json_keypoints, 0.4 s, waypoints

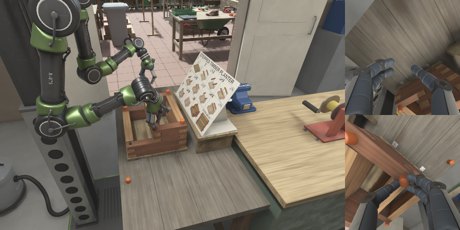R 355 -147 1015, 2 5 -100, -71 -71 -5, 10, tips 0 -12 144, 12 16 145, -12 12 146. L 395 339 993, -1 0 -100, 71 -71 -1, 35, tips 0 27 145, 12 -25 146, -12 -26 146. Base. Camera 230 -921 1626, 21 78 -59, 97 -25 1
{"right": {"points": [352.2, -153.1, 1134.5, 365.2, -137.0, 1015.4, 344.4, -157.9, 1014.0], "thumb": [0.0, -12.4, 143.8], "index": [11.5, 15.9, 145.3], "middle": [-11.5, 12.5, 145.7]}, "left": {"points": [395.4, 338.6, 1112.7, 414.0, 319.2, 992.6, 375.1, 358.0, 992.9], "thumb": [0.0, 26.6, 145.4], "index": [11.5, -25.3, 146.1], "middle": [-11.5, -25.6, 146.4]}, "base": [0.0, 0.0, 0.000]}

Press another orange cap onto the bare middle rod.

{"right": {"points": [351.3, -153.5, 1150.8, 366.9, -134.7, 1031.9, 341.4, -160.3, 1030.0], "thumb": [0.0, -15.0, 143.2], "index": [11.5, 19.9, 145.0], "middle": [-11.5, 16.8, 145.5]}, "left": {"points": [394.1, 339.2, 1112.4, 413.2, 319.0, 992.5, 374.6, 358.2, 992.3], "thumb": [0.0, 26.7, 144.9], "index": [11.5, -25.6, 146.2], "middle": [-11.5, -25.6, 146.5]}, "base": [-0.1, 0.0, 0.000]}
